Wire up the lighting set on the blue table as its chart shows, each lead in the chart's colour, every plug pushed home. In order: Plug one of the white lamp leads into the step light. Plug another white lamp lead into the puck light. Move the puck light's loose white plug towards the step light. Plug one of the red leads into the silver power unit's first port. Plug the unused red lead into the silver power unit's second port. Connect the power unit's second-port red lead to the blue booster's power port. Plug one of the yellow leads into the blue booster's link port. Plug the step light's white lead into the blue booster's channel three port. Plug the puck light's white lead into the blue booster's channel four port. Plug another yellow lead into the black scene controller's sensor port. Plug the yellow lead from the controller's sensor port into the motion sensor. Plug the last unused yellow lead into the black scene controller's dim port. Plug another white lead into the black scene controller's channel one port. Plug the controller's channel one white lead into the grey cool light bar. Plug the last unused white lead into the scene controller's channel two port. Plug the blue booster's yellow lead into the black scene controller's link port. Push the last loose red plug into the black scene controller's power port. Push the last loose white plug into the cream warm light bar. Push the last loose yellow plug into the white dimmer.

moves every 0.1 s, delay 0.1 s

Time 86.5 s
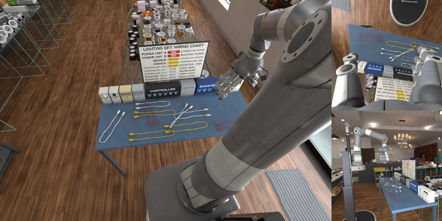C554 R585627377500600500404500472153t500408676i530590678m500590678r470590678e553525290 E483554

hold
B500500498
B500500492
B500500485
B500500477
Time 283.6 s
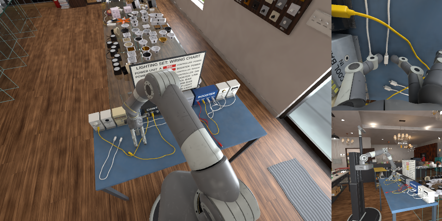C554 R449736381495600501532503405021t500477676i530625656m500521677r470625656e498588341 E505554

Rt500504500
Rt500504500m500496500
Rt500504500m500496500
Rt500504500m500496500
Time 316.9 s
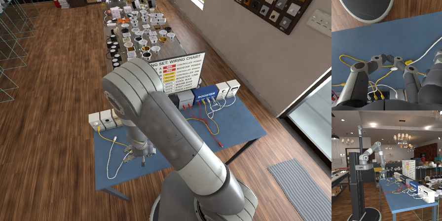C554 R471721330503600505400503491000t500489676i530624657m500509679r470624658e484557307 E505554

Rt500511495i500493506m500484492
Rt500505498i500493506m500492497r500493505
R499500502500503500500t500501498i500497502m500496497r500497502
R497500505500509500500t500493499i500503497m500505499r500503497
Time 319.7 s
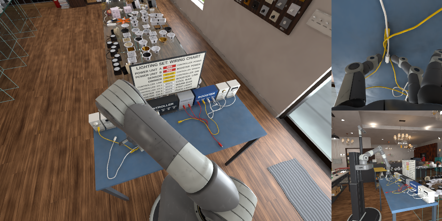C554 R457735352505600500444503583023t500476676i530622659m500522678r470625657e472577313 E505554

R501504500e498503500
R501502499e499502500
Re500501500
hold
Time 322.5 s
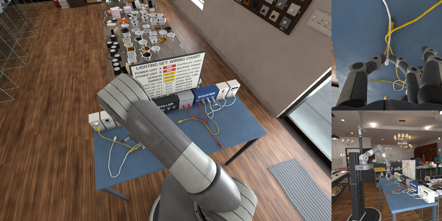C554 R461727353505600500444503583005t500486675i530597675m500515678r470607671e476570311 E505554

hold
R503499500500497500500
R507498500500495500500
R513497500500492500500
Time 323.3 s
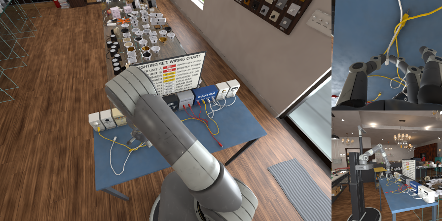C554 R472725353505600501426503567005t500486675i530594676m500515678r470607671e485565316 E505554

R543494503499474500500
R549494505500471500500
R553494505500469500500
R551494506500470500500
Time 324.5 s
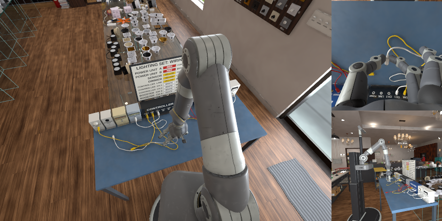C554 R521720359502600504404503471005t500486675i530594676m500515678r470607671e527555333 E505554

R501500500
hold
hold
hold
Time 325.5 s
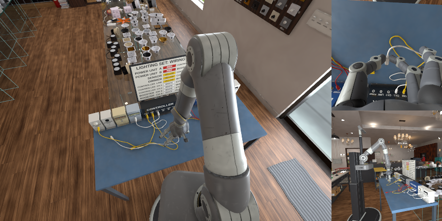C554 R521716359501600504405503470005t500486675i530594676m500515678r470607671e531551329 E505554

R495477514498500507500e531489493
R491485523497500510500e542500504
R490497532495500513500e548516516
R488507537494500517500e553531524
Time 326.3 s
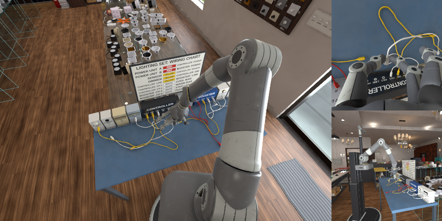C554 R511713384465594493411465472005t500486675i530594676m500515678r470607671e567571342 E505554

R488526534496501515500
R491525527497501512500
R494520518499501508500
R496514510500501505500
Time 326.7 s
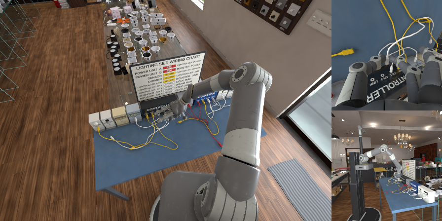C554 R506724397447584487420446475005t500486675i530594676m500515678r470607671e575594348 E505554

R498508504
hold
hold
hold
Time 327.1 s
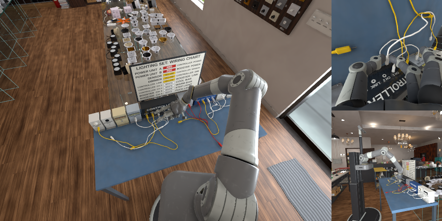C554 R506726399445583488421444475005t500486675i530594676m500515678r470607671e575597349 E505554

hold
Rt500521490i500506498r500505496
Ri500514493
Ri500514492r500505496
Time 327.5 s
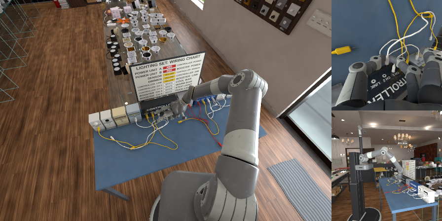C554 R506726399445583488421444475005t500486675i530600674m500515678r470607671e575597349 E505554

Ri500514492
Ri500513491r500506496
Ri500513491
Ri500512490
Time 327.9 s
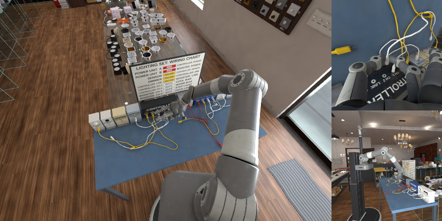C554 R506726399445583488421444475005t500486675i530618663m500515678r470609670e575597349 E505554

Rr500505496
hold
hold
Ri500501499r500507494
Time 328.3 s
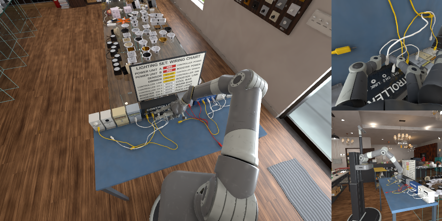C554 R506726399445583488421444475005t500486675i530625656m500515678r470609670e575597349 E505554

Rr500508494
hold
Rr500507494
Rr500507494
Rr500507494
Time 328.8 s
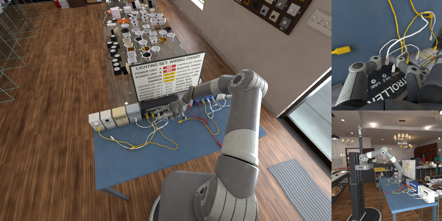C554 R506726399445583488421444475005t500486675i530626656m500515678r470615665e575597349 E505554

hold
Rr500507494
Rr500507494
Rr500507494
Rr500507494
Rr500507494
Rr500507494
hold
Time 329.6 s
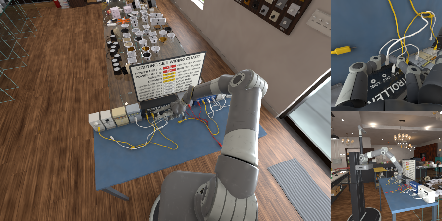C554 R506726399445583488421444475005t500486675i530626656m500515678r470619662e575597349 E505554

hold
hold
R497502509502500501500
R495505519505500502500
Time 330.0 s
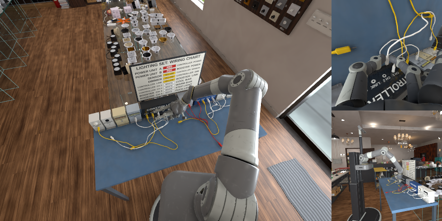C554 R505727400445583488421444475005t500486675i530626656m500515678r470622660e575598349 E505554

R494507522505501503500
R494506520505501503500
R496503515
R497500510
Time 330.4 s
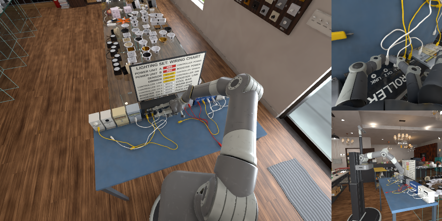C554 R503729409442581494423443472005t500486675i530626656m500515678r470622659e575604350 E505554

R498499507501501500500
R499500504
R500500503
R499500503
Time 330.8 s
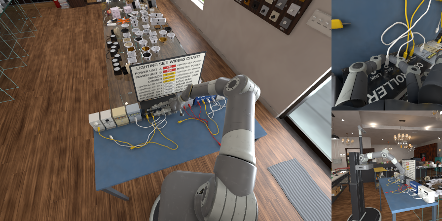C554 R502729412441581495423443472005t500486675i530626656m500515678r470622659e574605351 E505554

R499500504
R499499504501500500500
R499499503
hold
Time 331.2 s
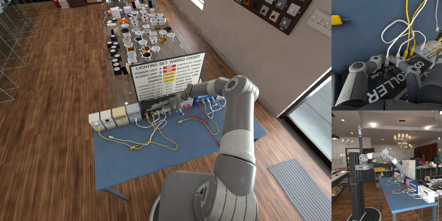C554 R502729413441581496423443471005t500486675i530626656m500515678r470622659e573606351 E505554

hold
R499501504
R498501505501500501500
R498500506
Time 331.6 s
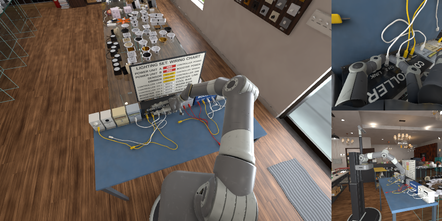C554 R501729414441581496423443471005t500486675i530626656m500515678r470622659e573607351 E505554

R498500507501500500500
R498500508
hold
R498499507
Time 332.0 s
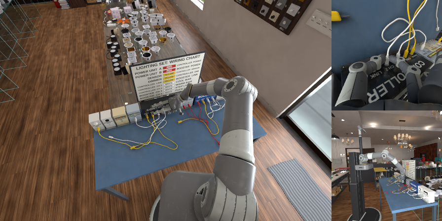C554 R501730415441581496424443471005t500487675i530626656m500515678r470622659e573607352 E505554

hold
R498499505
R499499503
R499500503500500500500
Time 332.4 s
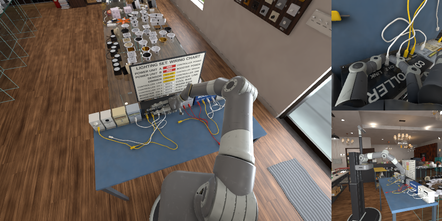C554 R501729414441581496424443471005t500486675i530626656m500515678r470622659e573607351 E505554

R499500503
hold
hold
R499500501503503501500
R499500500506505502500
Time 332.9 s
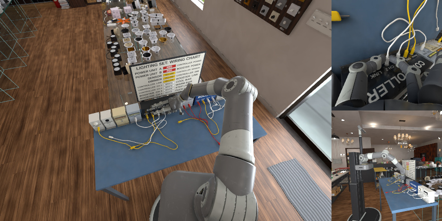C554 R501730414441581496424443471005t500486675i530626656m500515678r470622659e574606351 E505554

R499500502505503501500
R499501504502501501500
R498500506
R498499508501500500500
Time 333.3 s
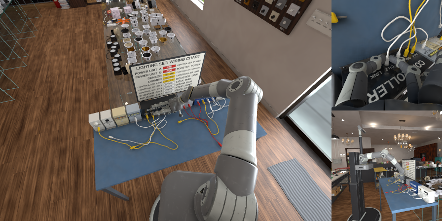C554 R501730414439579502424442471005t500487675i530626656m500515678r470622659e577607350 E505554

R498499508
R498500507
hold
hold
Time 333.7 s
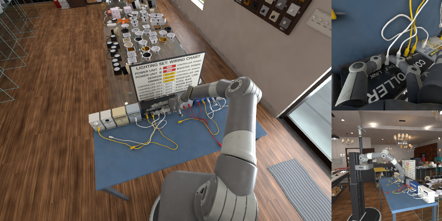C554 R501730415439580502424443470005t500487675i530626655m500515678r470622659e576607350 E505554

R500499503
R500499501500501500500
hold
hold
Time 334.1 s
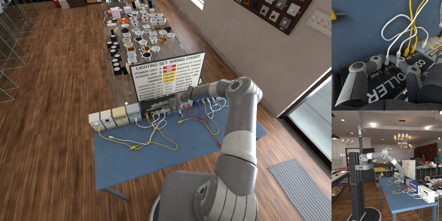C554 R501730414439580503423443471005t500486675i530626655m500515678r470622659e577607350 E505554

R500499501t500511496m500481492r500502498
Rt500499500m500499500r500501500
Rt500499500m500501500
Rt500497500m500502500
R500500500t500497499m500503499r500499501
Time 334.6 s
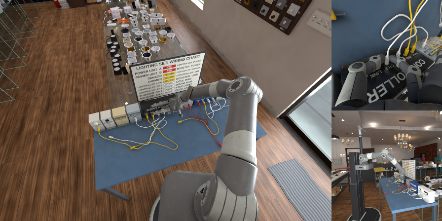C554 R501730415439580503423443471010t500484675i530626655m500517679r470622659e577606350 E505554

R501500499t500494500m500505499
R505497496t500493501i500499501r500502499
R509493492m500503500
R514488484500498499500r500502498
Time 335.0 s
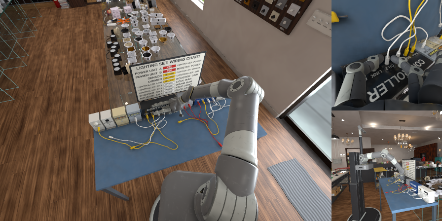C554 R503728413440580503423443471021t500478676i530625656m500522678r470623658e579604349 E505554

R518486477500496498500r500501499
R520487478500491496500r500502498
R518490482500485494500r500504497
R514494490501479492500
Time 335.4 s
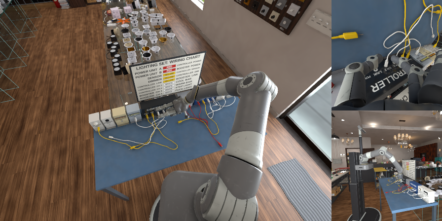C554 R511723404444583496425448460022t500477676i530625656m500522678r470623659e582595346 E505554

R510497496503475490500r500502498
R510498498504473489500
R510497499505473489500
R510497499506474489500
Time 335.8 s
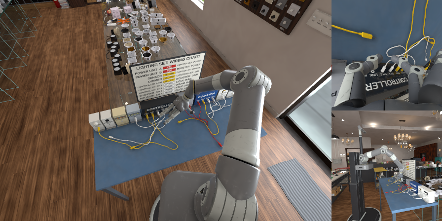C554 R516722402462591484440462430022t500477676i530625656m500522678r470625657e573591348 E505554

R509498499507474490500
R509498499508473491500e478486501
R510498498508474491500
R510497498509475492500
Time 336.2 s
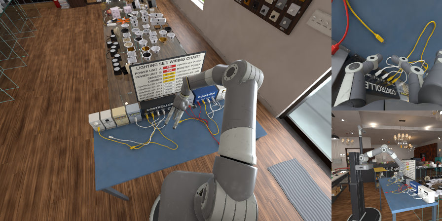C554 R521721401482597484469479407022t500477676i530625656m500522678r470625657e564585348 E505554

R510498497510474494500
R511498497511475495500
R511500497511476496500
R509503497509480497500e503492496
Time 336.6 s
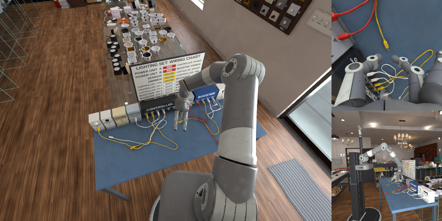C554 R526720400493600495507496400022t500477676i530625656m500522678r470625657e563577346 E505554

R507507498507485498500e508499498
R504509499504491499500e506503500
R502508499502496500500
R500504500501498500500
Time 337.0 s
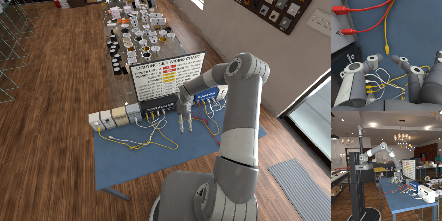C554 R528724400495600502523503403022t500477676i530625656m500522678r470625657e565578345 E505554

hold
hold
hold
R502507500
R504513501
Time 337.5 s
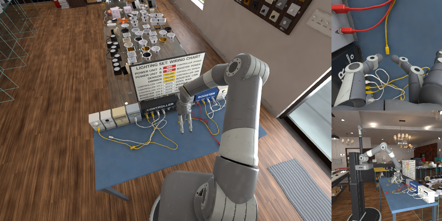C554 R529724400495600502524503403022t500477676i530625656m500522678r470625657e565579346 E505554

R504515501
R503515501
R502516500
R501517500
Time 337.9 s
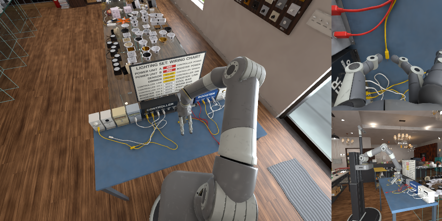C554 R530731400495600502524503403022t500477676i530625656m500522678r470625657e565585348 E505554

R500513500
R500508499
hold
Rm500500501
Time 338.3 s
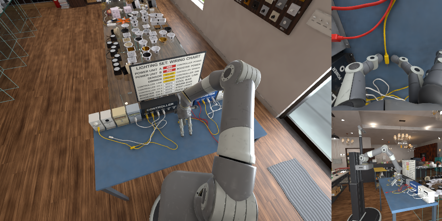C554 R530736400495600502523503403022t500477676i530625656m500522677r470625657e565587349 E505554

hold
Rt500499500
Rt500504500m500497501
Rt500505500m500496501
hold
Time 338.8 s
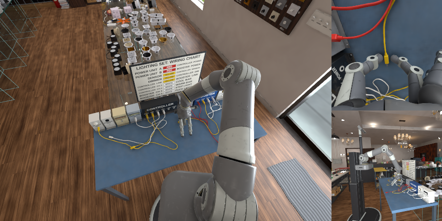C554 R530736400496600502523503403018t500479676i530625656m500520678r470625657e564587349 E505554

Rt500505500m500495500
Rt500505500m500494500
Rt500505500
Rt500501500m500495500
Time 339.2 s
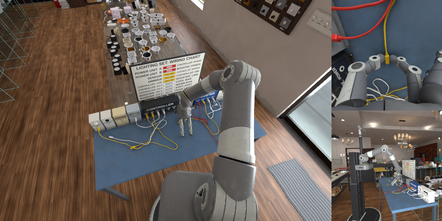C554 R530736400496600502523503403010t500483676i530625656m500516678r470625657e565587349 E505554

Rt500508497i500497503m500488495r500497502
Rt500516493i500493506m500475488r500493506
Rt500523488i500493506m500466481r500493506
Ri500492506r500492506
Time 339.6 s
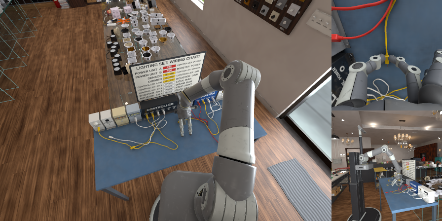C554 R530736400495600502523503403006t500485675i530620661m500514677r470619661e565587349 E505554

Rt500522489i500492506r500492506
Ri500492506r500492506
Ri500492505r500492505
Ri500492505r500492505
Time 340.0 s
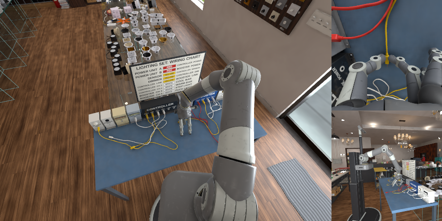C554 R530736400495600502523503403005t500485675i530611668m500514677r470610668e565587349 E505554

Ri500492505r500492505
R500494500i500492505r500492505
R500487500500501500500i500492505r500492504
R498480500499504500500
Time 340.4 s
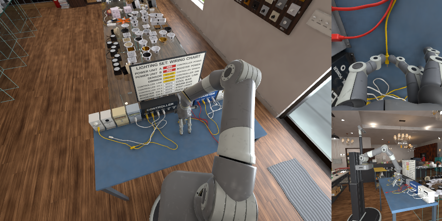C554 R530733400495600502523503403005t500485675i530601674m500514677r470600674e565585348 E505554

R497476500496509499500
R495479502493515499500i500499500r500497501
R493486502491520500500
R492492502490523500500
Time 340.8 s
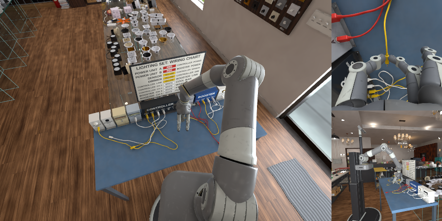C554 R528725400496600494501494400005t500485675i530598675m500514677r470596676e564582347 E505554

R492496502489525501500i500498501
R492499501489526502500
R493500502489526504500
R493500502490527505500
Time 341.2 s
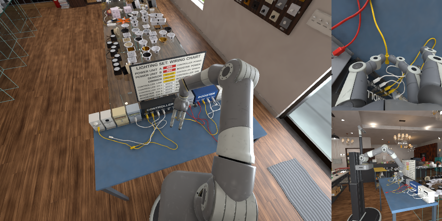C554 R524723401487597480463477410005t500485675i530596676m500514677r470595676e563588350 E505554

R493501501490527506500
R492502500491526507500
R493502501492526507500
R494503501493526508500
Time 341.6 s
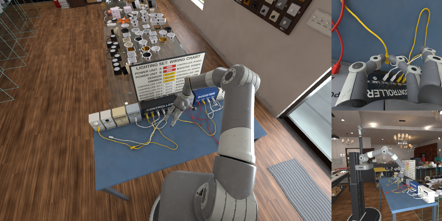C554 R520724401469592476433461437005t500485675i530596676m500514677r470595676e569594350 E505554

R494505501494526509500
R494505500495524510500
R495504500497520509500
R496503499498514506500
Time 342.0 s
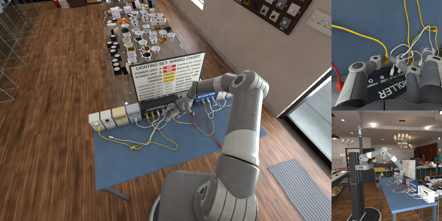C554 R517726402450585484421447468005t500485675i530596676m500514677r470595676e579598347 E505554

R497502499499509504500
R499501499500505502500
hold
hold
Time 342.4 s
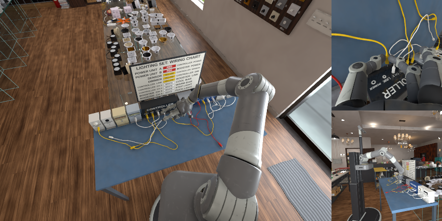C554 R516726402445583488421444476005t500485675i530596676m500514677r470595676e582599346 E505554

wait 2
Ri500510494r500509496
Ri500514492r500514492
Ri500514492r500514492
Ri500513491r500513491
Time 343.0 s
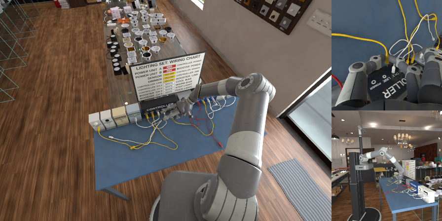C554 R516726401445583488421444476005t500485675i530606671m500514677r470605671e582599346 E505554

Ri500513491r500513491
Ri500513490r500512491
Ri500510492
Ri500507494r500506495
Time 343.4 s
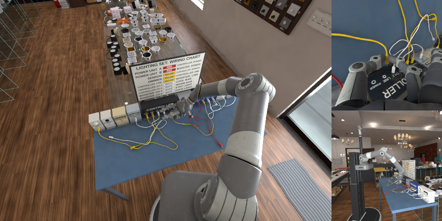C554 R516726401445583488421444476005t500485675i530621660m500514677r470619661e582599346 E505554

hold
hold
R496502510500502501500r500503498
R493505520500505501500
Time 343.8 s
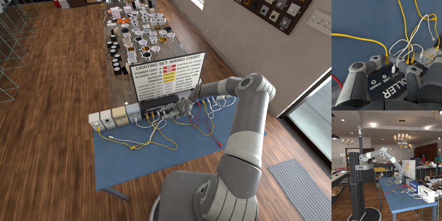C554 R516726402445583488421444476005t500485675i530627655m500514677r470624657e582600347 E505554

R493506523500506501500
R493505521500506501500
R495503516
R497501511
